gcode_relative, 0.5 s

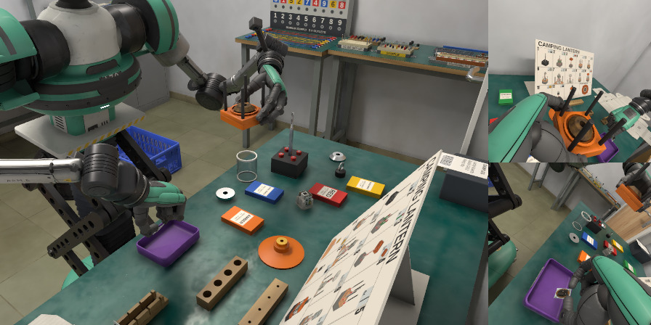R 415 -171 68, 1 1 -100, 4 100 1, 6, tips 17 32 107, 18 60 108, 7 45 63, -10 43 56, -22 42 51. L 446 103 222, -23 -82 -53, -96 28 0, 71, tips 15 -5 125, 23 -91 127, 6 -91 125, -10 -43 56, -22 -42 51. Base. Camera 862 -563 561, -47 72 -52, 84 54 -1

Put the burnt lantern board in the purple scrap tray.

T1 G91 G1 X-2.1 Y1.8 Z-12.7 A-0.1 B0.3 C-0.2 S0.0
T2 G91 G1 X0.0 Y0.0 Z0.0 A0.0 B0.0 C0.0 S55.8
